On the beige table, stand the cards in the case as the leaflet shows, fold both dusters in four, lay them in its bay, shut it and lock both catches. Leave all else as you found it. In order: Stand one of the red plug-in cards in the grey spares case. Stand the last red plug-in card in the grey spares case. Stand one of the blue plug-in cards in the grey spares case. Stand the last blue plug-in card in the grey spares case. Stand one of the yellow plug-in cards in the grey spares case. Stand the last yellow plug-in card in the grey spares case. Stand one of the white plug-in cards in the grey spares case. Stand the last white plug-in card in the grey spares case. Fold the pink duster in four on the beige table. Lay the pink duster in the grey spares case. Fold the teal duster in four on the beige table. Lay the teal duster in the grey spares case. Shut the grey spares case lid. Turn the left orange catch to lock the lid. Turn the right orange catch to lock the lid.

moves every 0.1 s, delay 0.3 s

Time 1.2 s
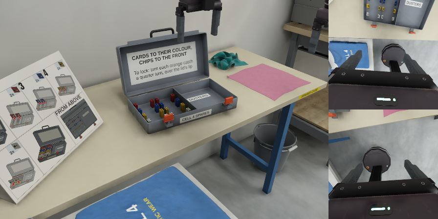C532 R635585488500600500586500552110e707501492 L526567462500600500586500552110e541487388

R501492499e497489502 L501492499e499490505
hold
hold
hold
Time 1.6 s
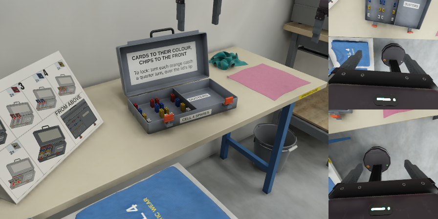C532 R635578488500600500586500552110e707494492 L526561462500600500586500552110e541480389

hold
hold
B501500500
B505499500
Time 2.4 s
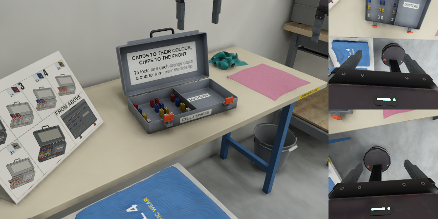C532 R634578489500600500586500552110e706494494 L526560464500600500586500552110e540480391

B528495500
B531494500
B535493500
B538492500
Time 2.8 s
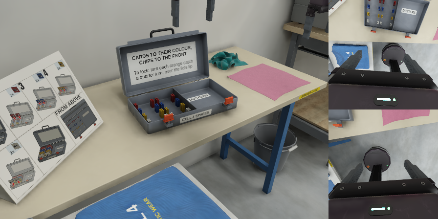C532 R630579500500600499586500552110e702494504 L522561474500600500586500552110e536480401

B541492500
B543492500
B545492500
B546491500
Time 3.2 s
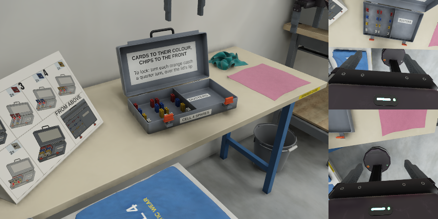C532 R624578516500600500586500552110e696494520 L516561490500600500586500552110e531480417

B547491501
B548491501
B547491500
B546491500
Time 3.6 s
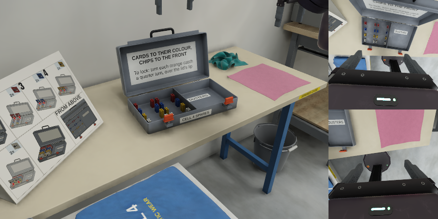C532 R617578536500600499586500552110e689494540 L509561510500600500586500552110e523480436

B545491500
B544492500
B541492500
B539492500
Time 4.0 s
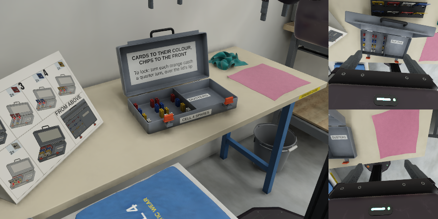C532 R609578556500600499586500552110e682494560 L501561530500600500586500552110e516480456

B536493500
B532494500
B528494500
B525495500
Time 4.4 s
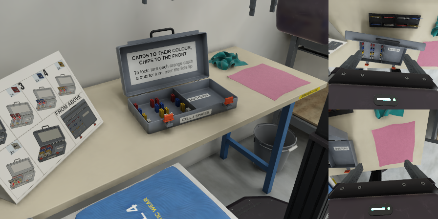C532 R603578573500600499586500552110e676494577 L495561547500600500586500552110e510480472

B521496500
B516497500
B510498500
B506499500
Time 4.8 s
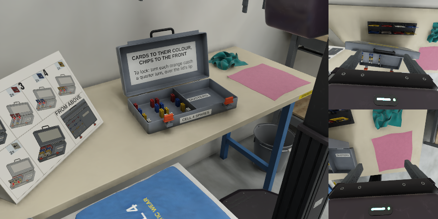C532 R599578583500600499586500552110e672494587 L491561558500600500586500552110e506480483

hold
hold
hold
hold
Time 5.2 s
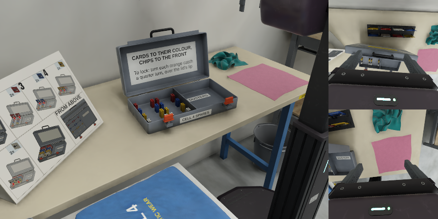C532 R598578586500600499586500552110e671494590 L490561560500600500586500552110e504480486

hold
hold
hold
hold
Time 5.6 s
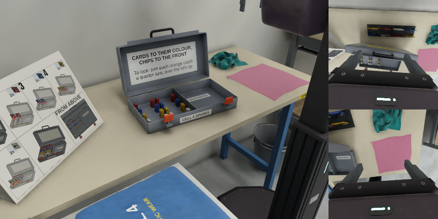C532 R598578586500600500586500552110e670494590 L490561560500600500586500552110e505480487

hold
L501503499500504500496
L501507501500508500489
L501511502500512500500
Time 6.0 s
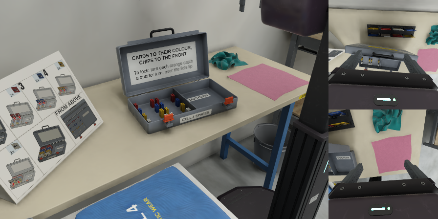C532 R598578586500600500586500552110e670494590 L490561560500600500586500552110e504480486

L500514503500515500482
L500515502500516500500
L501515502501516500493
L501514501501516500500
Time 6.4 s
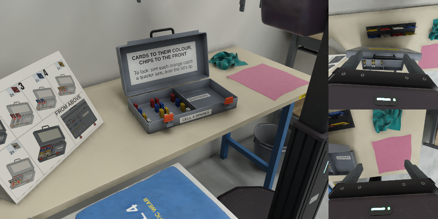C532 R598578586500600500586500552110e670494590 L490566561500600499593500536092e504481488

L501515501500516500493e497511509
L500515502500517501500
L500515503500517500493e498511509
L501514503500516500500e497513510
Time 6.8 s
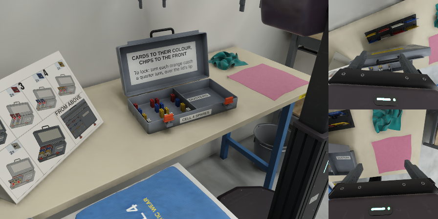C532 R598578586500600500586500552110e670494590 L490572563500600500599500512078e503484490

L501515502500516500493e496514508
L500515502501516500500e497512508
L500515502501516500493e498511507
L500514502500516501500e500510509
